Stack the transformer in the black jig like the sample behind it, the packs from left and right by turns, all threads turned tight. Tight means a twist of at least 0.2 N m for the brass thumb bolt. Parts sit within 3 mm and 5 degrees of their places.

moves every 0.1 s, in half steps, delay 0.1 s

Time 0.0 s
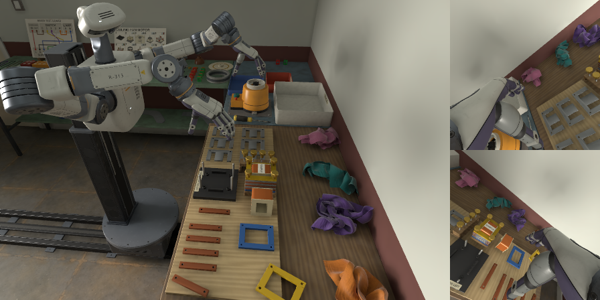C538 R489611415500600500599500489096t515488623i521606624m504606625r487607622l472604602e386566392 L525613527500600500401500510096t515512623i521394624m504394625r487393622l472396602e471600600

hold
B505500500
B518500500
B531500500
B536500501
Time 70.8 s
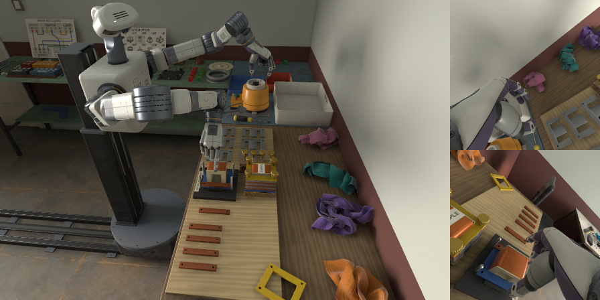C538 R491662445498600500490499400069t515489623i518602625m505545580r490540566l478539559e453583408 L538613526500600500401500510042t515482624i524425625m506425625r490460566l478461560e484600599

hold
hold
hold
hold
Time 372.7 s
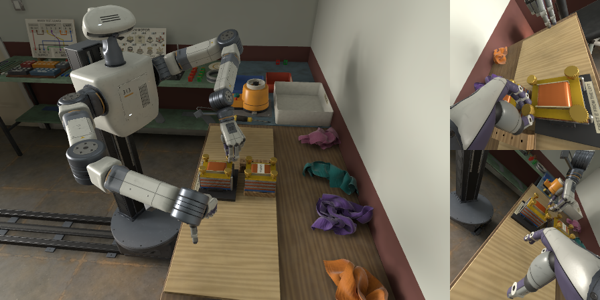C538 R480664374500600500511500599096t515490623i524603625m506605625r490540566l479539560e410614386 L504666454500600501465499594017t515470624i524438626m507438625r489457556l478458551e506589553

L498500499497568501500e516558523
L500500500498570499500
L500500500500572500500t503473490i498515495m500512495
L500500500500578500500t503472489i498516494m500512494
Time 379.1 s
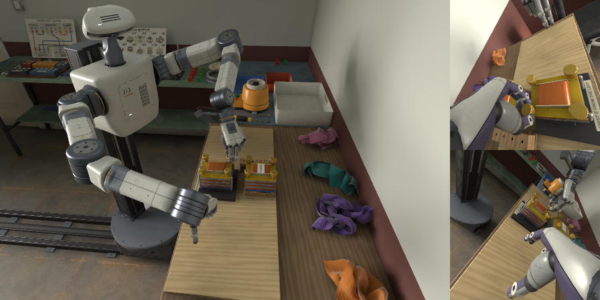C538 R480664374500600500511500599096t515490623i524603625m506605625r490540566l479539560e410614386 L504666454500600501467499594017t516470624i524438625m507438625r490459556l478459551e506589553

L498498499497568501500e516562518
L496500498498568499500e519590515
L498500499500574500500
L498500499500580500500
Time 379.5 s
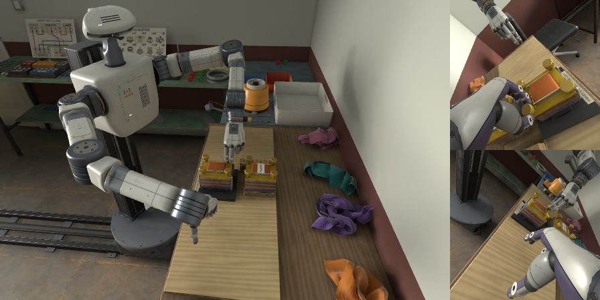C538 R480664374500600500511500599096t515490623i524603625m506605625r490540566l479539560e410614386 L504666454500600500515500599017t515470624i524438625m507438625r490457556l478458551e509601558

L498500499500588500500
L497500501500598500500
L497500501500608500500
L497500501500614500500e482518395
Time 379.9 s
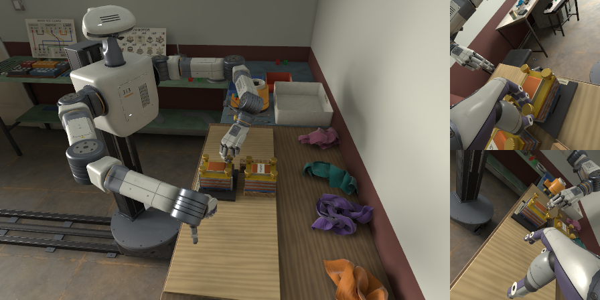C538 R480664374500600500511500599096t515490623i524603625m506605625r490540566l479539560e410614386 L504666453499600500578500563017t516470624i524438625m507438625r490457556l478458551e510616545

L497500501498618499500
L500500500498616499500
L499500502501614498500e456490383
L499500502501610498500
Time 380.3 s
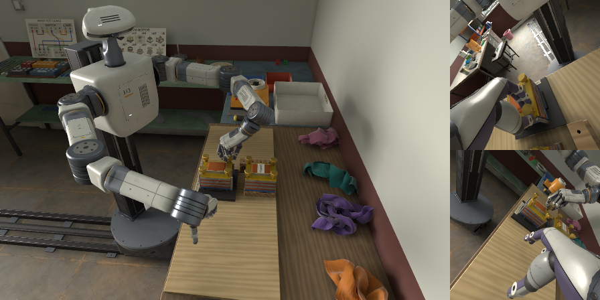C538 R480664374500600500511500599096t515490623i524603625m506605625r490540566l479539560e410614386 L504666453499600499599501486017t516470624i524438625m507438625r490457556l478458551e503617522

Re502500501 L500500500501606498500t502473489i498514495m498513494e451470414
L500498500501548498500t501486496i499507498m499506498e476470456
L500500500502466496500t499500500i499500500m500499500e512482521
L501500503502406496500t499502500i499498500m501497500
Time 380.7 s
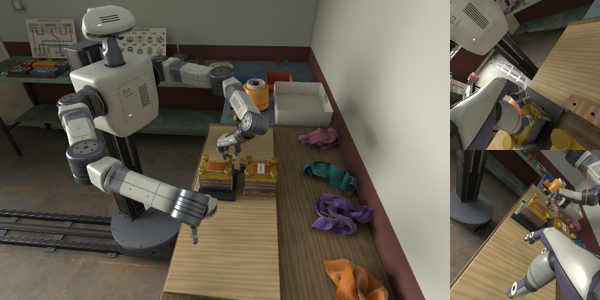C538 R480664374500600500511500599096t515490623i524603625m506605625r490540566l479539560e410614386 L503666453498600500586501449018t517471624i525438626m506439625r490457556l478458551e497613512

L501500503501388498500t499504500i499496500m501495500e550496598
L502500501502386501500t500507500i500491500m501491500r500502502l500501502
L502500501500384500500t500507500m500492500r500501504e539486617
L501500503500384500500t500503500i500495500m500495500r500503505l501502505
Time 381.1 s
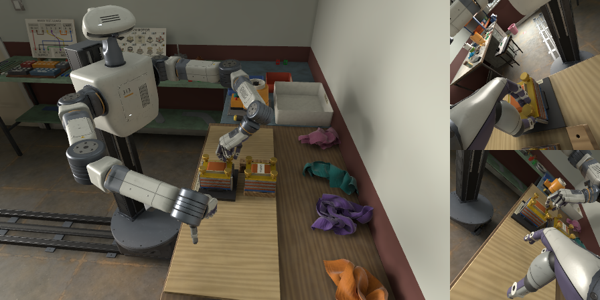C538 R480664374500600500511500599096t515490623i524603625m506605625r490540566l479539560e410614386 L503666453499600500594500533034t515478624i524430626m507430625r490458558l478459553e507612535

L503500503500382500500m499499500r500501506l501501503e518464614
L501500503498392499500t500498500
L500500500499402497500t500499500r500500504l501501503
L500500500498410499500e489424539
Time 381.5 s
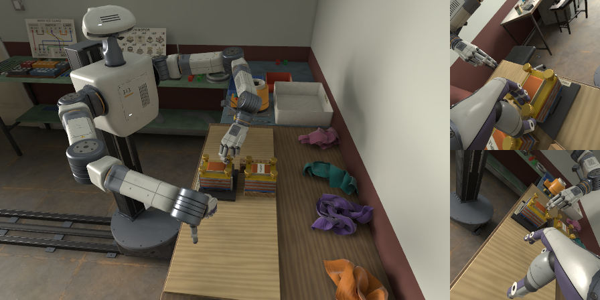C538 R480664374500600500511500599096t515490623i524603625m506605625r490540566l479539560e410614386 L504666454499600500552500586035t515478624i524428626m506429625r490460563l479460556e510606550

L500500500498422499500r500500502e479406512
L500498500500434500500l500500502e470396489
L498500499500442500500
L500500500500444500500
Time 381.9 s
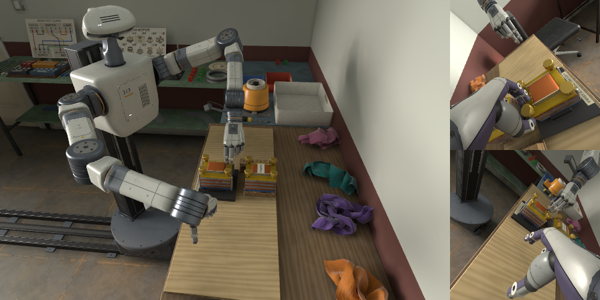C538 R480664374500600500511500599096t515490623i524603625m506605625r490540566l479539560e410614386 L504666453500600500496500600035t515478624i524428626m506429625r490460566l479461559e504583552

L500500500502446501500e450414451
L500498500502448501500e466448465
L500500500500448500500e491490485
L502500501500448500500e510518498
